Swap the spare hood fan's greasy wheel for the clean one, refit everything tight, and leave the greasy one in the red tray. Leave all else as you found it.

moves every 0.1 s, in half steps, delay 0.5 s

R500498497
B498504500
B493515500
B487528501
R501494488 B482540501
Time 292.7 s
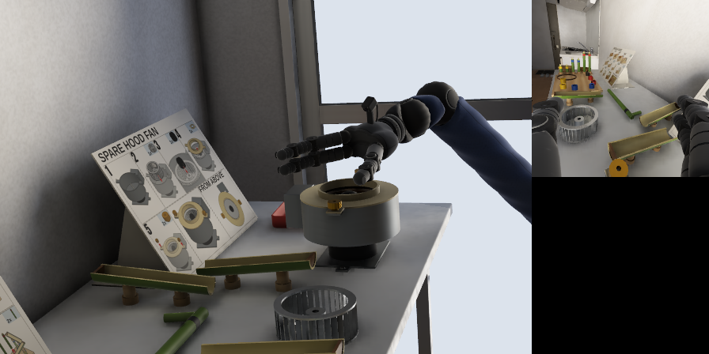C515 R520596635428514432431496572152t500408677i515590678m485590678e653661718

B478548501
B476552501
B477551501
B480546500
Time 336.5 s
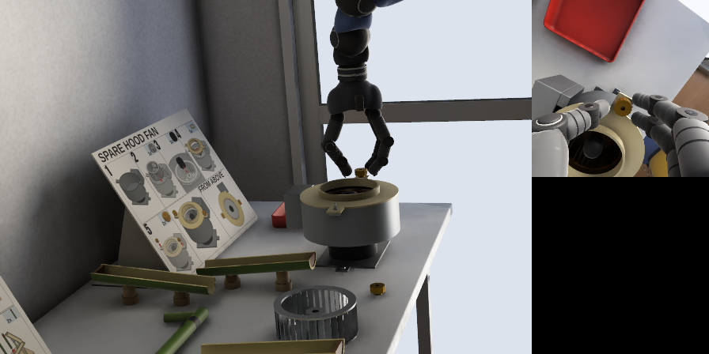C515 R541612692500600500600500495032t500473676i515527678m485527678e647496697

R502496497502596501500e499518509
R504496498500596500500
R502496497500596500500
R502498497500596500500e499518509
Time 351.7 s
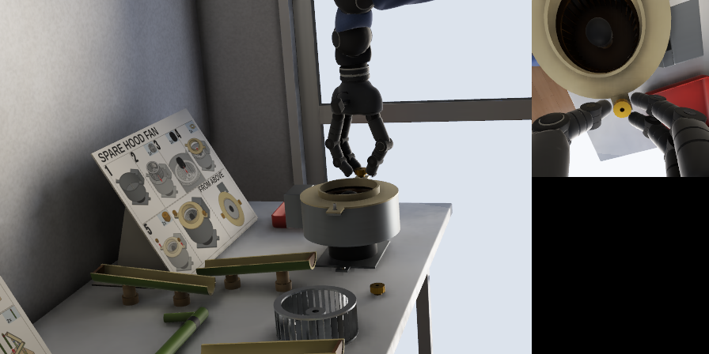C515 R542612691501600500427500569025t500476677i515524678m485523678e648514706

R501496498500420500500t500507497i500495498m500495498
R501496498500406500500t500509497i500495499m500493498e502492497
R500496500500406500500t500511496i500494499m500492498
R500494500498406499500t500513495i500492498m500491497e500492497
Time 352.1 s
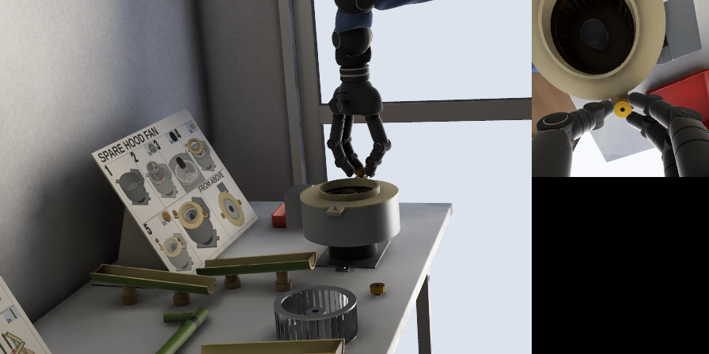C515 R542612691501600501426500568016t500480677i515519678m485519678e648513706

R500496500498404499500t500515494i500491497m500490496
R500496500500404500500t500516493m500489496e496490495
R498496499500406500500t500517493i500491496m500489496
R498494499500406500500t500516494i500491497e495488494
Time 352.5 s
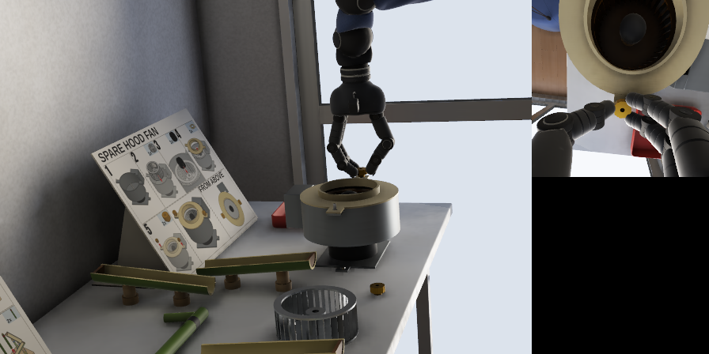C515 R542612692500600501400500510013t500481676i515516677m485517677e649512705

R498494499500406500500t500515494
R497496498500406500500e495488494
R497496498500404500500t500514494i500492497m500491497
R497496498500404500500t500513495i500493497e493486493
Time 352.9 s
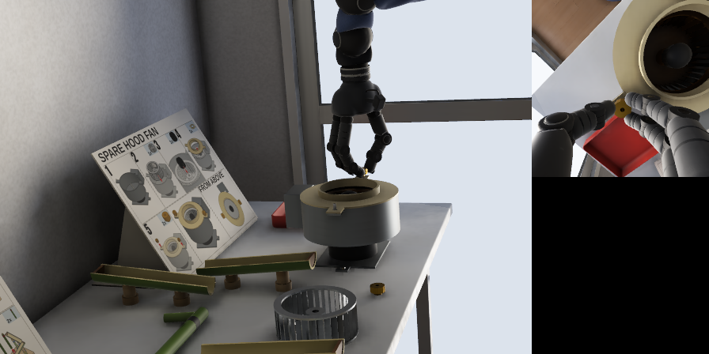C515 R542612692500600500419500442012t500482676i515515677m485517677e649509704

R497496498500404500500t500512495m500492497
R496496495500402500500e494486491
R496496495500402500500
R496496495500402500500i500493498e494484491
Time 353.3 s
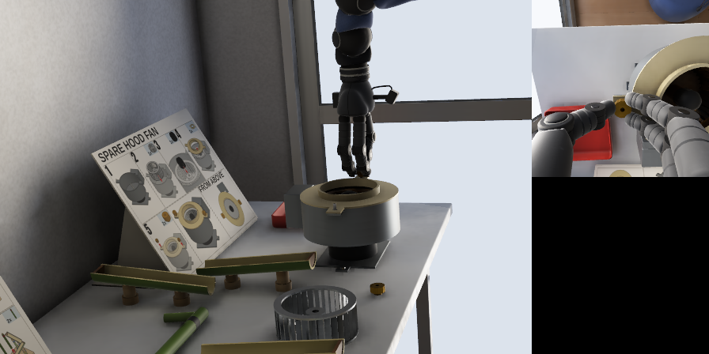C515 R542612693500600500476500403012t500482676i515516677m485517677e648506703

R497496493500400500500
R497496493500400500500
R499496494500400500500e495484489
R500496493500402500500
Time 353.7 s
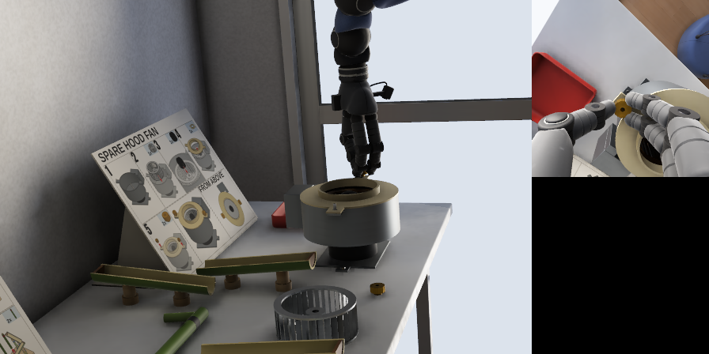C515 R541612693500600500546500411012t500482676i515516677m485517677e648502701

R500496493500402500500
R500496493500402500500e497482490
R502496494500400500500
R502496494500400500500e496480488
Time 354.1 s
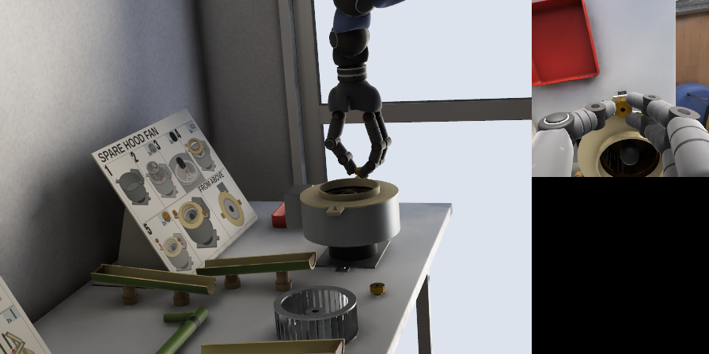C515 R541612692501600500594500466012t500482676i515516677m485518677e647498698

R503496495500400500500
R503496495500400500500
R503496495498402499500e496482488
R502496497498400499500
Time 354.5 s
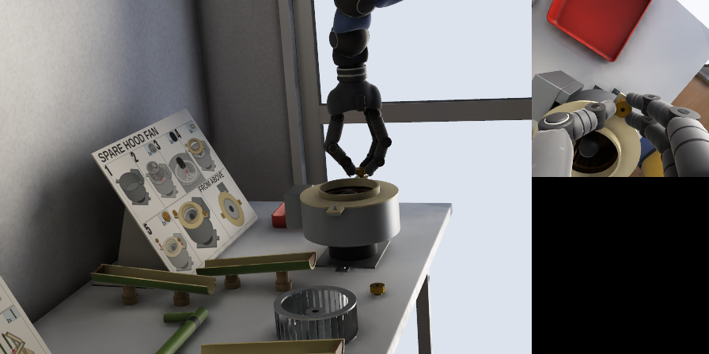C515 R541612692500600501592499538012t500482676i515516677m485518677e646493696

R502496497500402500500
R504494498500432500500
R502490497500470500500
R501486498e503514510
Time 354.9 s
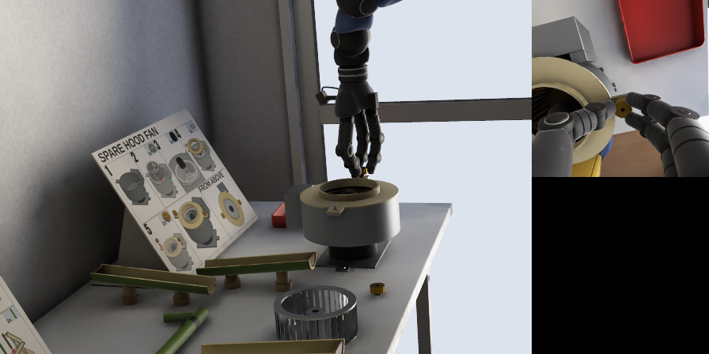C515 R541612691500600500542499591012t500482676i515516677m485518677e645488692

R501482498t500509497i500494498m500492498e506522516
R501472498t500507498i500495498m500494498e507520515
R501460496e507518515
R501466496e504516512
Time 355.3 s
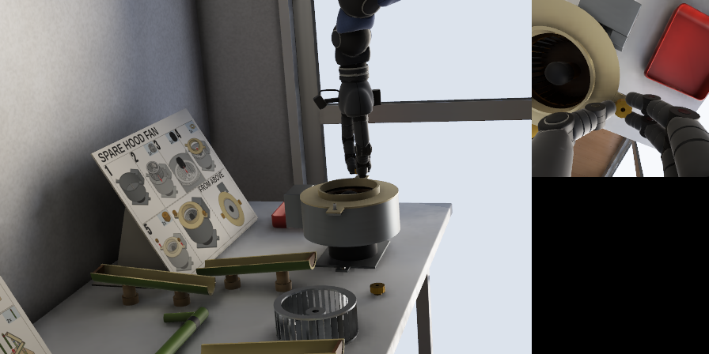C515 R542611691500600501493499600012t500482676i515516677m485518677e645485690

hold
Rt500507497i500496498m500495498
Rt500506498
hold
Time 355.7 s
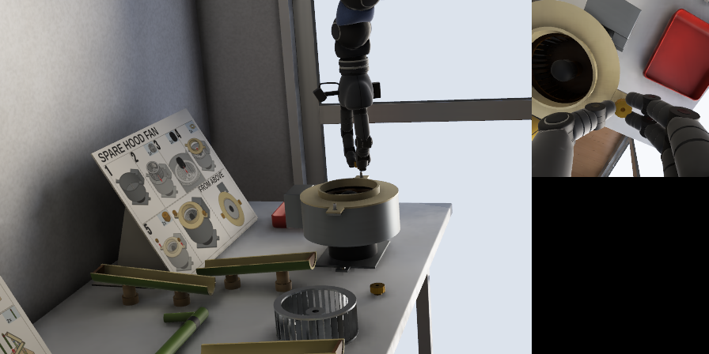C515 R542606691500600501493499600013t500482676i515516677m485518678e648489693

Rm500494498
hold
Rt500507497
hold
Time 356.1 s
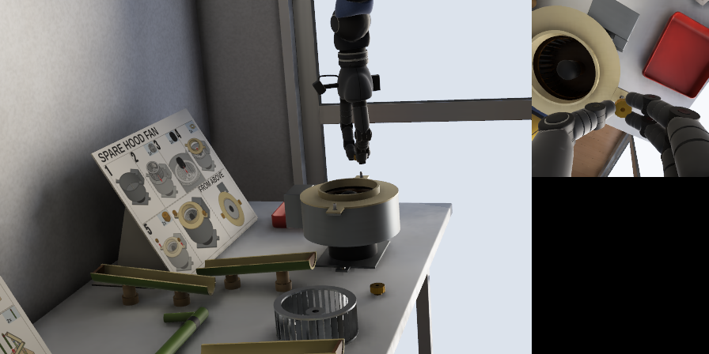C515 R542604691500600501493499600013t500482676i515517677m485518678e648489694

hold
R476490488500506500500
R448484480500512500500t500508497i500494498m500493498
R415482471500520500500
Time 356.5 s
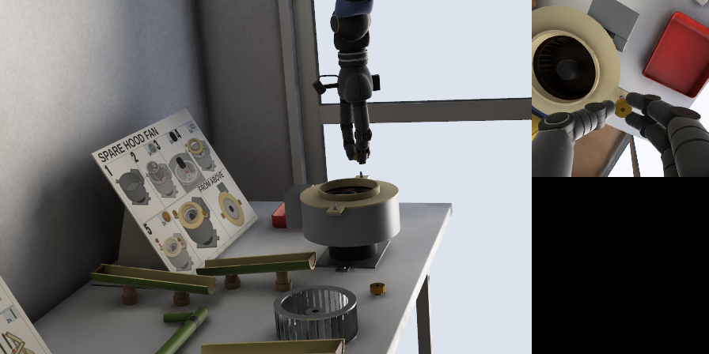C515 R542604691500600501493499600013t500482676i515517677m485518677e648489694

R397486466502528501500
R389492463502534501500t500509497m500492498
R389500463502540501500t500510496i500493498m500491497
R389512463500544503500t500511496i500492498m500490497e391526464
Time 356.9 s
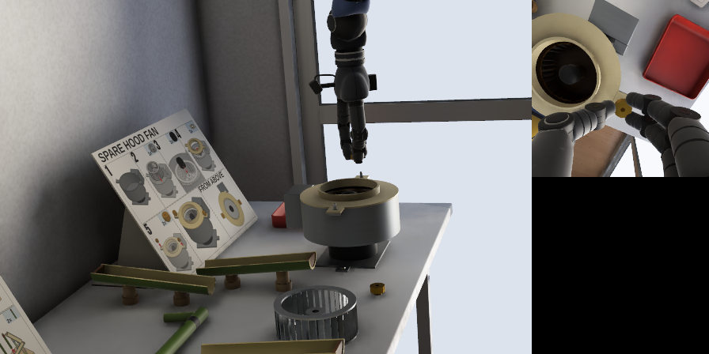C515 R536603689500600500497500600013t500482676i515517677m485518677e643488692

R391524464500546503500i500492497
R395536465500544503500t500510496m500491497
R400550468502544501500t500509496i500493497m500492497
R410566471502544501500t500509497i500494498
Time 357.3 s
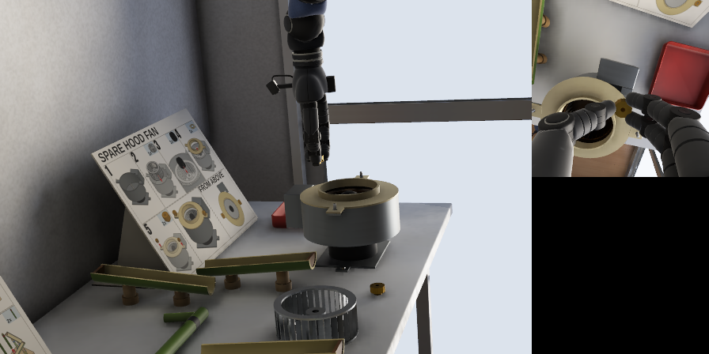C515 R513602682501600500522499598012t500482676i515517677m485518678e620490685

R422580474502542504500t500508497
R442594481502538504500m500493497
R460602487502534504500
R479596492500526503500
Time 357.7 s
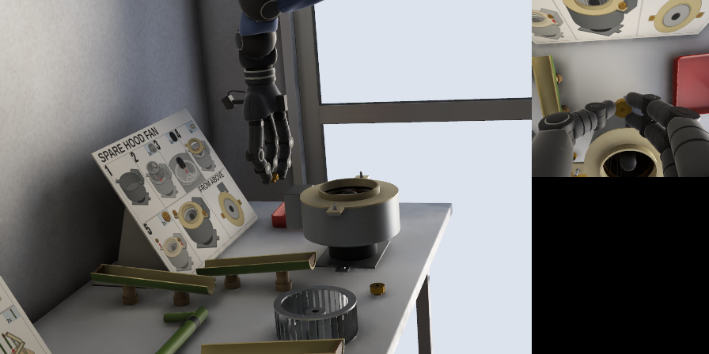C515 R490610675501600500553500585012t500482676i515516677m485518678e597498676

R492582494500516503500
R500560497502508501500
R501540498t500507497i500495498m500494498
R501518498500498503500t500502499i500498499m500498499
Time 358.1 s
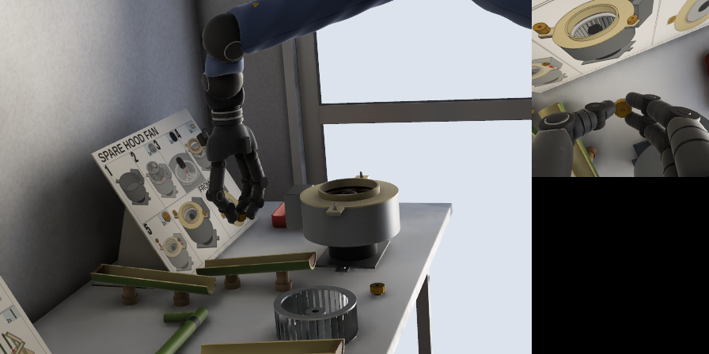C515 R476630671501600500575499566012t500482676i515516677m485518678e583514674

R503504500500496503500t500499500i500501500m500501500
R503500500500496500500t500498500i500502500m500502500
R501500498500496500500t500497500i500504500m500504500
Rt500496500i500505500m500505500
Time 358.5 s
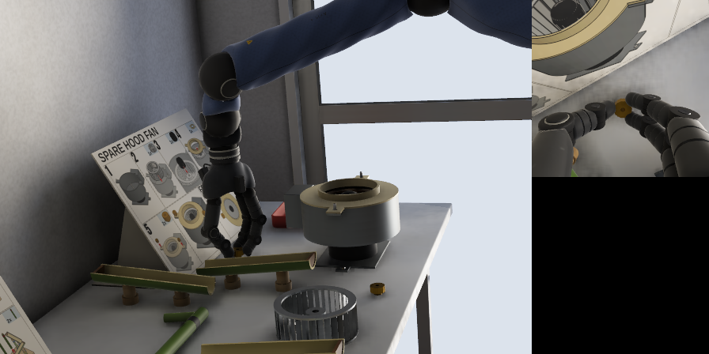C515 R474644671501600500580499560012t500482676i515516677m485518678e579523675

Rt500491501i500509501m500508501
Rt500490501i500507501m500505501
R502498497t500490501
R502494497t500490500i500504500m500503500
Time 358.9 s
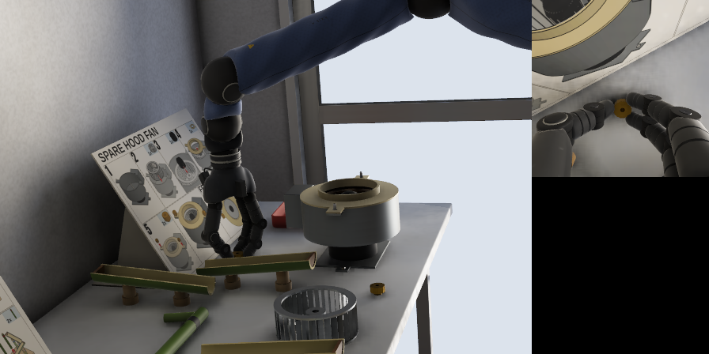C515 R474645671500600500578500562016t500480676i515518677m485520677e580524675

R502476497502500501500t500483500i500511500m500513500e497488493
R502450497505500506500t500480500i500519500m500521500
R505420496513500524500t500479500i500525500m500526500
R511400495520500541500t500478500i500528500m500527500
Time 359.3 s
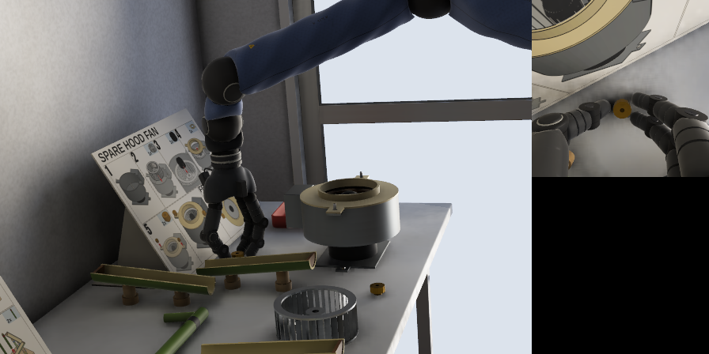C515 R475645671500600500578500562031t500472676i515526678m485526678e580524676

R516386494525500552500t500476500i500528500m500527500
R516380492526502553500t500477500i500525500m500524500e616448550
R520382489520508548500e604456540
R529384491508518545500m500508499e598468535
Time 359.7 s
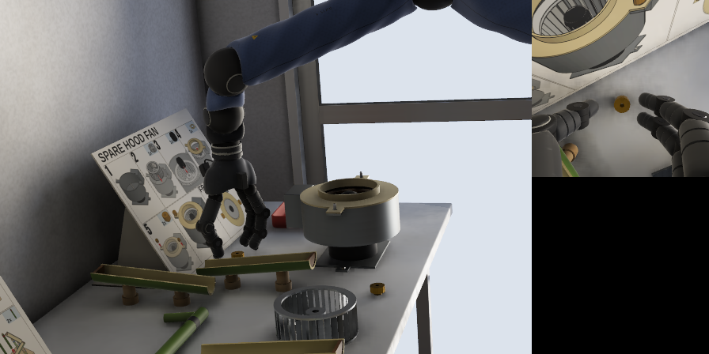C515 R475636671493600504578503562069t500451677i515542678m485544678e587517678

R542390493490540542500e593482534
R556396493472560539500e586496534
R573412490458570532500t500501500e578510536
R586434490451570524500t500501500e573510532
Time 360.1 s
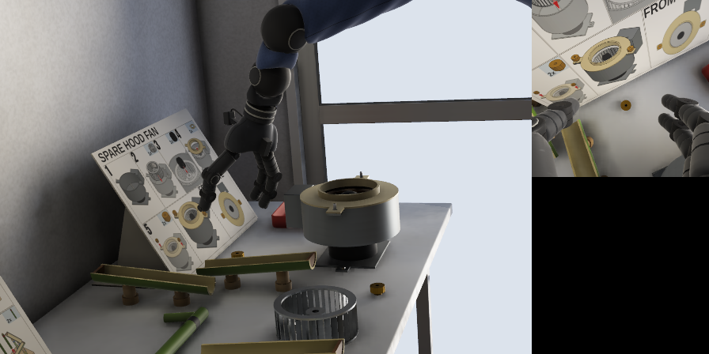C515 R477611670457588522575521563126t500425677i515573679m485573679e611504689

R599462489450566509500e566506525
R609486489453558494500e556504518
R611512488461538475500t500499500e545498510
R607536490470516459500e528478495
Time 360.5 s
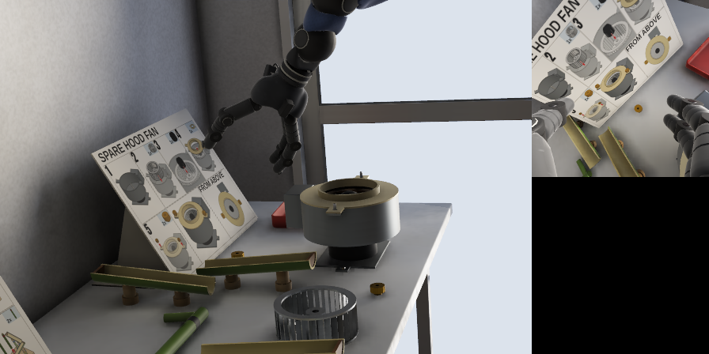C515 R489589669444578528582551524130t500423677i515576678m485576678e630501696

R593558493474504450500e498466482
R578572494473500444500e468482482
R558572494475498448500e449498486
R541562497480500456500e445488478
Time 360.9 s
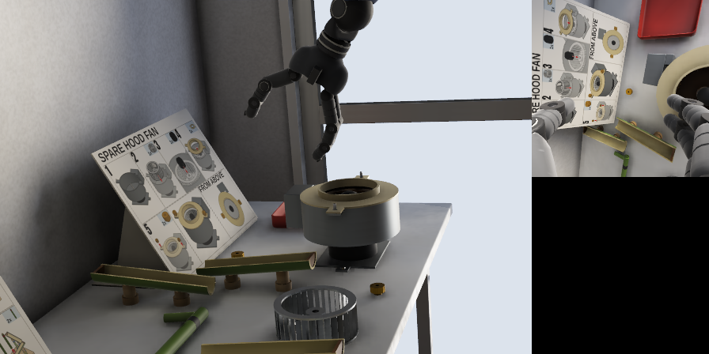C515 R512585667455587522582550472130t500424677i515576678m485576678e644501700

R522534496487500474500e459484478
R511508495495500489500
R505498496
hold
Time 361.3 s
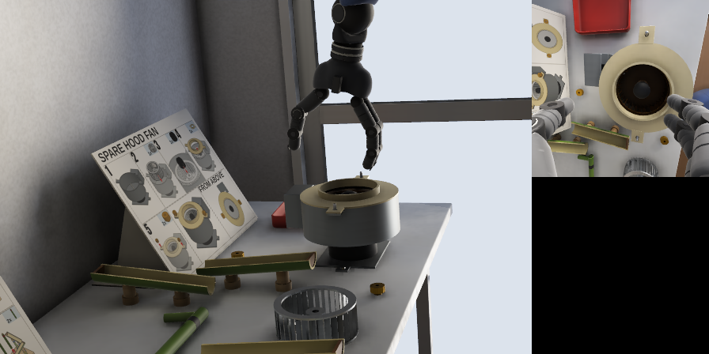C515 R530600666488599506593513465130t500423677i515576678m485576678e641497697

hold
hold
R500498497
R500500497
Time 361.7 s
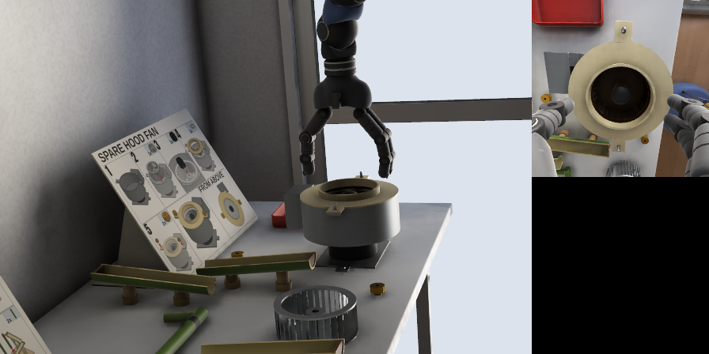C515 R533604666500600500594500465130t500423677i515576678m485576678e637494694

hold
hold
hold
R501512498t500501500m500499500
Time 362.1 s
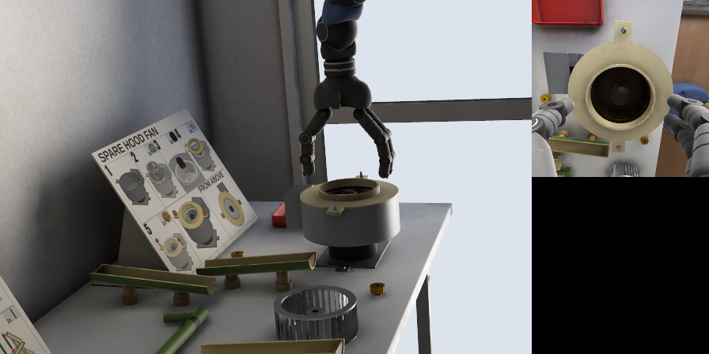C515 R533605666500600500594500465130t500423677i515576678m485576678e636495694

R500528500t500506501i500496501m500495501
R502532501t500502500i500498500m500498500
R501524498t500505501i500496501m500496501
R502516497t500500499i500499500m500498500
R502510497t500509500i500491500m500496500
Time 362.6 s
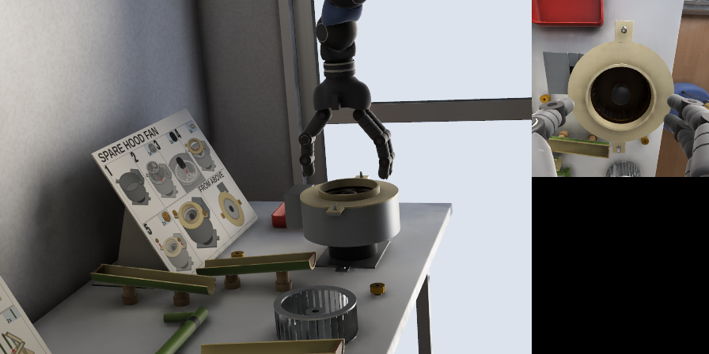C515 R532605666500600500594500465130t500423677i515576678m485576678e636495694

R501504498t500508499i500491499
R500502497t500502500m500496500
Rt500495500i500496500m500496500
R501502498i500501500m500495500
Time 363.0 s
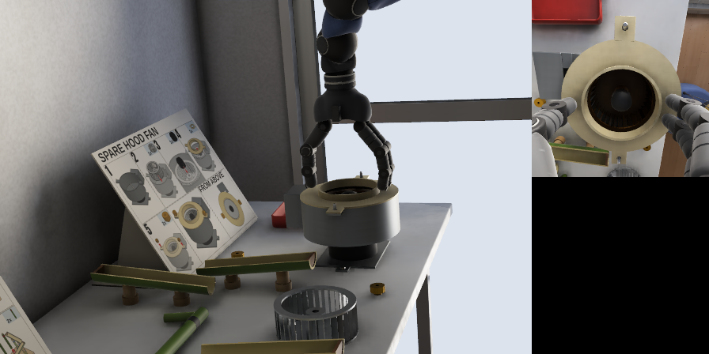C515 R532612666500600500594500465123t500427677i515573679m485572678e634499695

R500500497m500495500
R500496497t500502500i500498500m500499500
R500488497t500513501i500490501m500492501
R501480498t500524501i500482501m500484502
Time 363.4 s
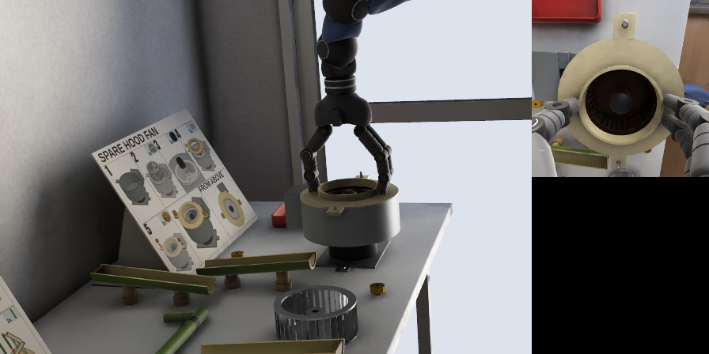C515 R533613666500600500594500465115t500431676i515567678m485570678e634499696

R501468498t500528500i500478501m500479501e505484493
R501462496
R501472496t500528499i500477500m500479500
Rt500527499
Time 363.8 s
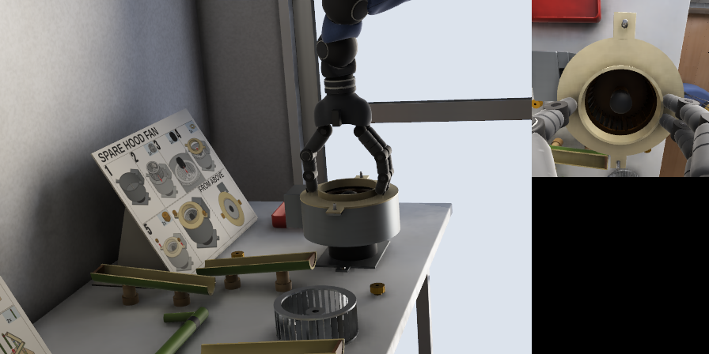C515 R533613666500600500594500465117t500428677i515567678m485568678e634499696

Rt500526499i500479500m500481500
Rt500523500i500481500m500483500
Rt500521500i500483500m500485500
Rt500519500i500484500m500486500
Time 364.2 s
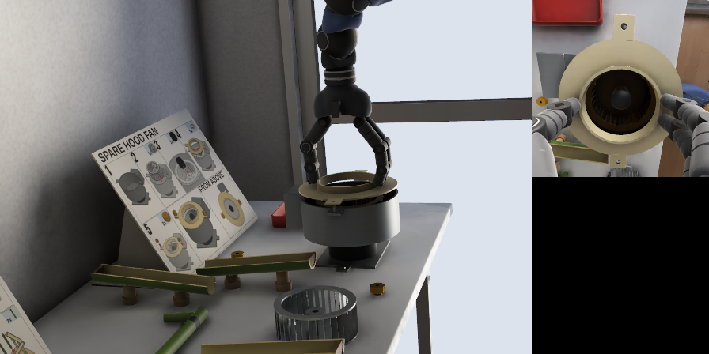C515 R533607666500600500594500465111t500432677i515565678m485565678e636496694

R501494496t500518500i500485500m500487500
R502492497t500516501i500486501m500488501
Rt500516501i500488501m500490501
Rt500515501m500491501
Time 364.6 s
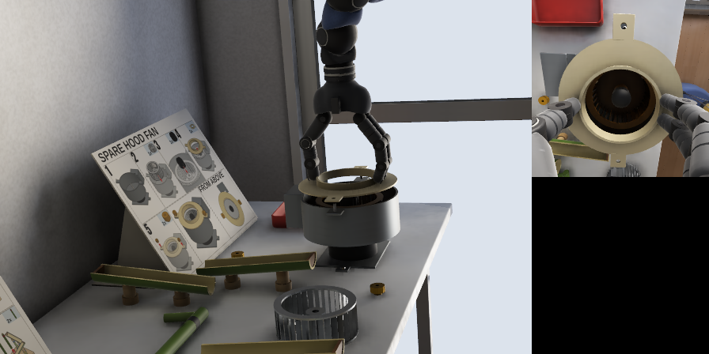C515 R533607666500600500594500465111t500432677i515565678m485565678e636496694

Rt500514501i500489501
Rt500515501
R507490507500498500500i500487501m500489501
R520476527500496500500t500516501i500487500
R539462552500492500500t500517501i500486500m500488501
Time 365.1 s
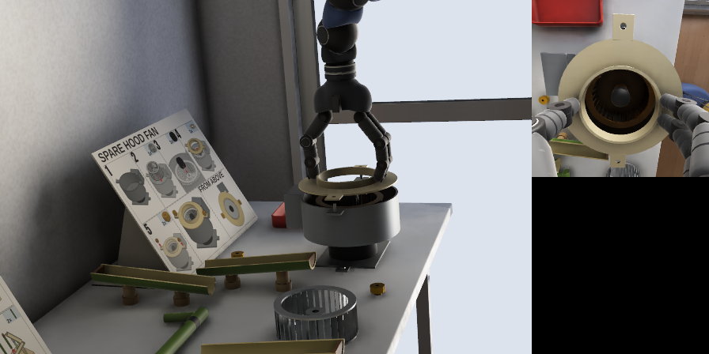C515 R533606666500600500594500465111t500431677i515565678m485565678e636495694

R556458574500488500500e567496513
R564464587500484500500e574500516
R568476595501480498500e573510518
R568490597501478498500e569518520
R567502596501478498500e567524520
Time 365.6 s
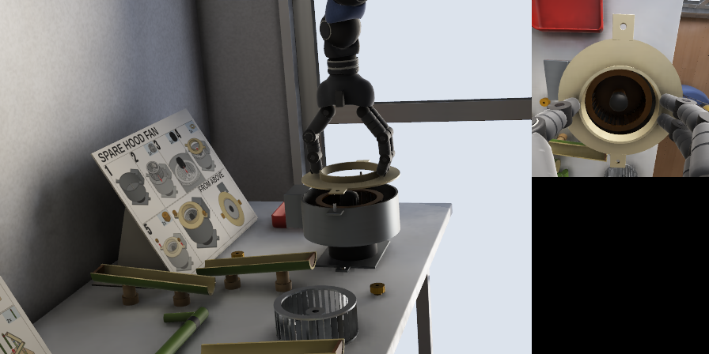C515 R537602672500600500595500468111t500431677i515564678m485565678e642495696

R566518593503478500500e559530520
R562540588503476500500e551538521
R553564574501476498500t500516500i500488500m500490500e540546523
R537590551501478498500e520552524
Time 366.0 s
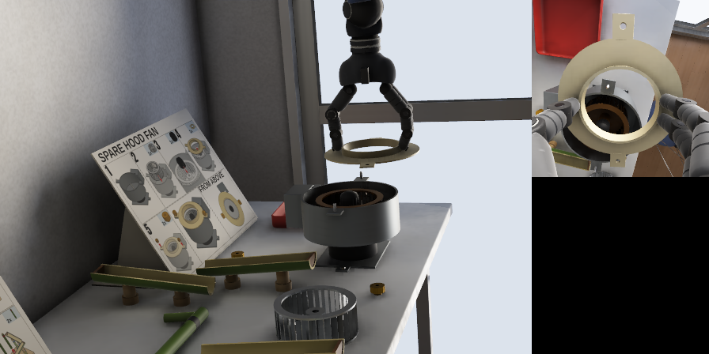C515 R551598693500600499598500482111t500431677i515564678m485565678e659496699

R521608529503480500500e505552523
R514618515503482500500e494552523
R507610505503484500500t500514501i500488501m500490501e494562525
R506596499502488501500i500489501m500491501e494572525
